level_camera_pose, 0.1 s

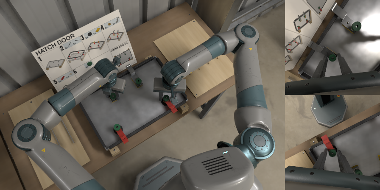R 109 1081 418, 0 100 0, -100 0 5, 40. L -137 1096 435, 0 100 0, 97 1 -24, 40. Base. Camera 1169, 0 93 37, 100 0 0
R527770354500600500400500505040 L466774359500600500597501476040 B500500500

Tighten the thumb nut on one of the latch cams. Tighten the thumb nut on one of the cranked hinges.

L466774359499600500597501476040
